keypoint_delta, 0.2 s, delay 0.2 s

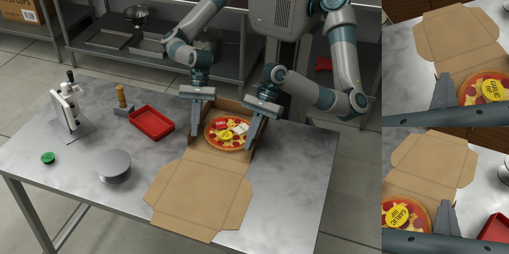R -34 971 1042, -12 77 -63, -98 0 19, 0. L 145 971 966, -37 77 -53, -82 0 57, 0. Base. Camera 1030, -3 67 74, 100 5 0

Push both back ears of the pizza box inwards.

R516462500520501499504501497 L494466480478497515503502498
